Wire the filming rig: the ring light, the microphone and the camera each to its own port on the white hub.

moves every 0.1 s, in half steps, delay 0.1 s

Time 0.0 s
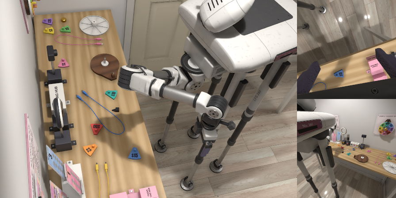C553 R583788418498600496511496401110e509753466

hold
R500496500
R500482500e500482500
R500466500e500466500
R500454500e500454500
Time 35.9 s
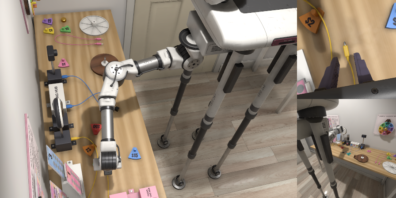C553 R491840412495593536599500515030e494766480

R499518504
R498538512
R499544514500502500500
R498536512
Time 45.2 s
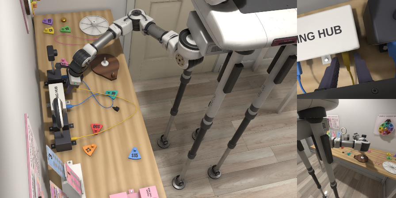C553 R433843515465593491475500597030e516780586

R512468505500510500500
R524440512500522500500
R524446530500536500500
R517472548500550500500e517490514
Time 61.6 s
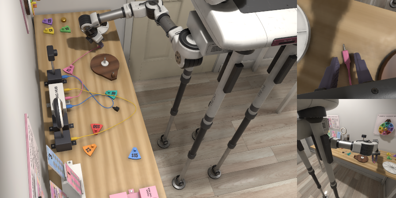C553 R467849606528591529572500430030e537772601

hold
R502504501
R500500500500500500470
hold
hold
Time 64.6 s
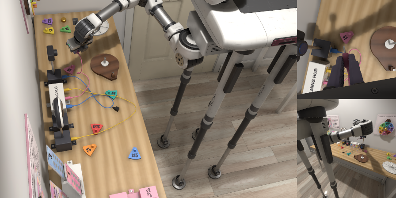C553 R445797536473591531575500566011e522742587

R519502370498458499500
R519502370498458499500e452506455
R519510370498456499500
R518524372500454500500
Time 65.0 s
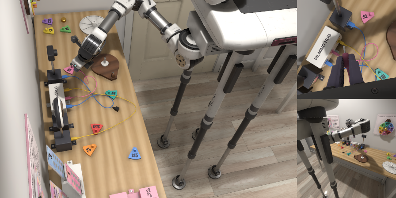C553 R449798508466592521551500586011e512742578

R516546381499452502500
R512568391497450500500
R509590411498452499500
R506604430498454499500
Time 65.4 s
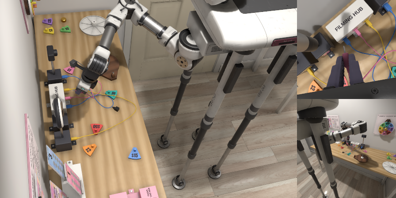C553 R453809483460592507517500598011e502747567

R505606447498460499500
R503598461499466502500e483564489
R501586470499470502500
R503574474498474499500
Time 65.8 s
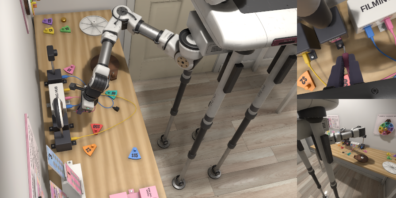C553 R454831473460592496489500599011e496759563

R501556480500480500500
R501540486500484500500
R502524491
R501512496
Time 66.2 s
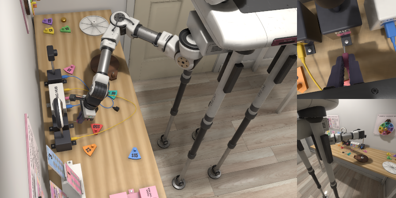C553 R455842468461592490475500597011e495766561

hold
hold
R499500502
hold
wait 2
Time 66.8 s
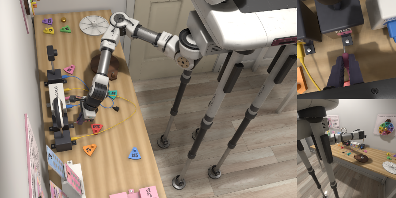C553 R454843468461592490475500597011e495767561

hold
R489498504
R478496508
R476496506
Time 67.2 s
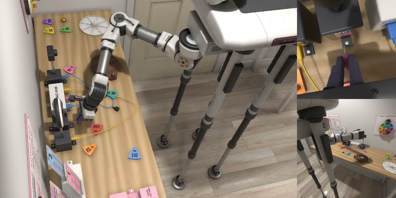C553 R453843469461592490475500597011e495767561

R482498500
R485498496
R487498494
R484500494
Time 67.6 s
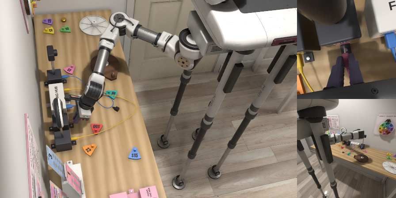C553 R449843469461592490475500597011e495767560

R483500496
R480500496
R477500494
R477500494
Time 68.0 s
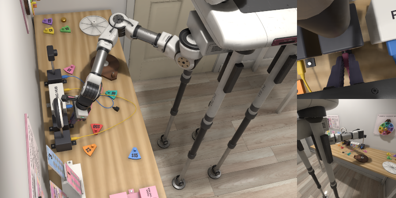C553 R446842468462592490475500597011e494767558

R477502494
R478502495
hold
hold
R488502498
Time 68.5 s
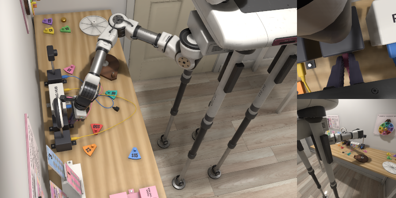C553 R445842468463593491475499597011e493767557

R496500499
R500500500
R503500500
hold
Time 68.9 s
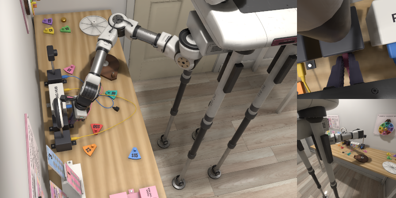C553 R445842468462592490475500597011e493766558

hold
hold
R503500500500500500519
hold
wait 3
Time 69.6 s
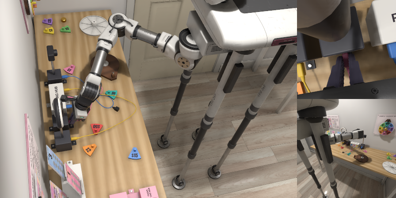C553 R445842468461591490475500597011e493767558

hold
hold
hold
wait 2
R516466506500504500500
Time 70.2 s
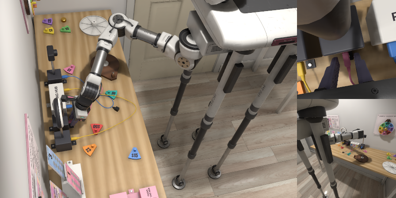C553 R445842468461592490475500597030e494767558

R537438512500510500500e512470520
R564448527501522498500
R586482537501534496500
R598502545501538496500
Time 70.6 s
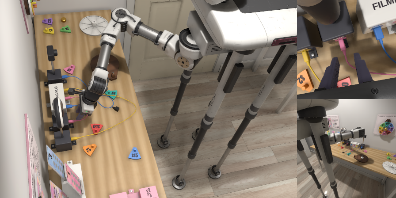C553 R455833472461592495486500599030e496762562

R602510546501538496500
R604512547500538497500e515508523
R604512547500540497500e514514524
R601512547501538496500e512516520
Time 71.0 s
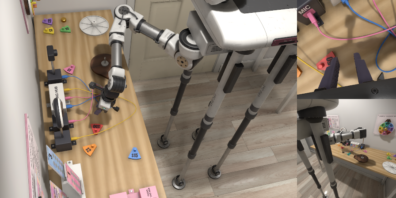C553 R477835482463593505514501599030e499761567

R596512543501536496500e509514515
R585514539500532497500e508518512
R571516533500530497500e505520509
R548524527500526497500e503522505
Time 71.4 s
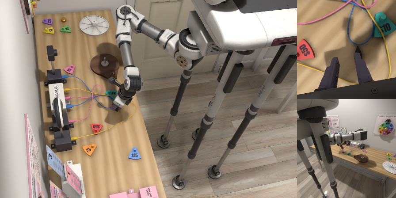C553 R496837491467593513539501592030e501764571

R529530519500520497500e502526504
R512520510
R503506503500504500500
hold
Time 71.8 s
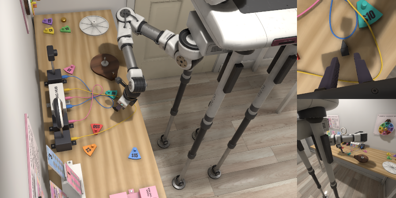C553 R501842495470594517549500587030e502769572

hold
hold
hold
R494520501
R487538503
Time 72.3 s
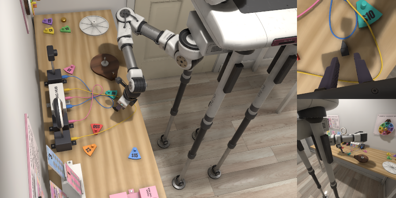C553 R501842495470594517550500587030e502769572

R487540503
R490530502
R496516502
hold
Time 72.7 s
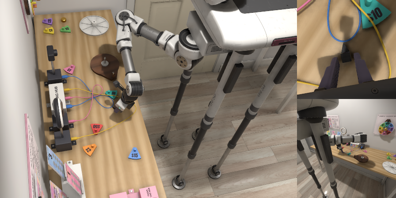C553 R498850495470594517550500587030e502772572

R500500500
R500500500501500498496
hold
hold
hold
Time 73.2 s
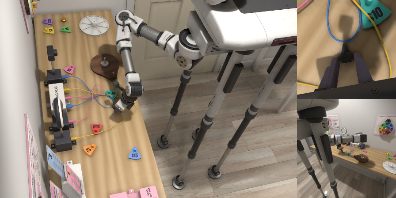C553 R499850495471594517550499587030e502772572

hold
R500500500500500500496
hold
R500500500500500500496
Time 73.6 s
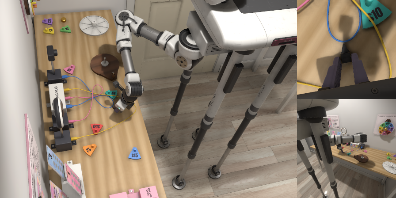C553 R498850495471594517550499587022e502772572

hold
R500500500500500500496
hold
R500500500500500500496
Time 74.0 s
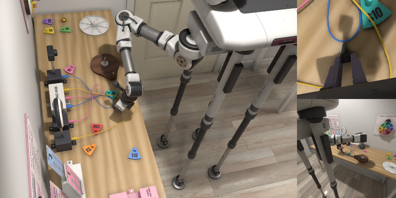C553 R498850495471594517550499587018e502772572

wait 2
R500498497497478500500
R501496496497456500500
R501496496500446500500e518470525
R498500496501450498500
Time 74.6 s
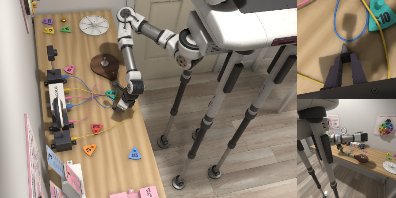C553 R499849495467594510531500595018e503769574

R498502496500468500500
hold
hold
hold
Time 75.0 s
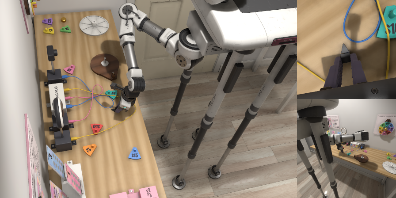C553 R498850494466594504512500599018e505765577

R499502502
R500502500500500500513
R500502500
hold
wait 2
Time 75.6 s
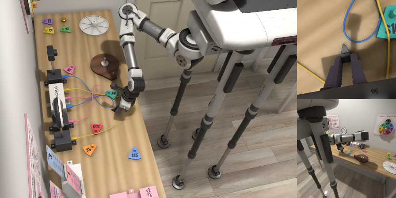C553 R498850494466594504512500599018e505765577

hold
hold
hold
R486464501501502498500
R472428508501504498500
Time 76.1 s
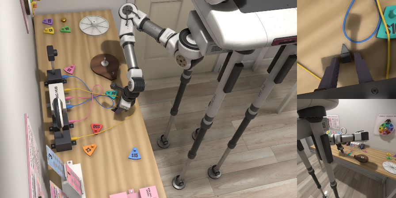C553 R498849494466594504512500599031e505765577

R464416525500510500500
R457426542499516502500e551452542
R442452561500522503500
R430478575500522503500
